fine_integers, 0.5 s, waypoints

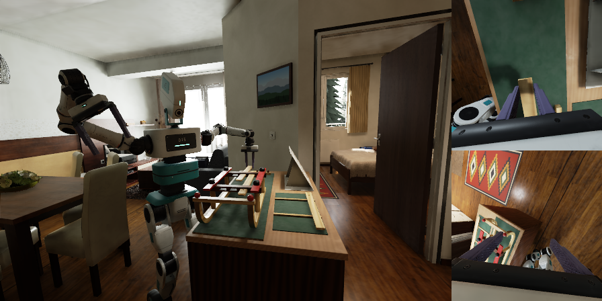R 407 -434 445, 26 32 -91, -60 -69 -42, 128. L 177 561 146, 2 -4 -100, 84 55 0, 37. Base. Camera 1258 -614 504, -75 65 -14, 66 75 -5
40687,-43446,44529,-25585,9502,-1916,12800,17716,56080,14579,14764,27282,-410,3734,0,0,0

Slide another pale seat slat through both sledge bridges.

40684,-43450,44531,-25584,9502,-1917,12800,18513,54848,15276,14849,27453,-167,2536,0,-3,-3
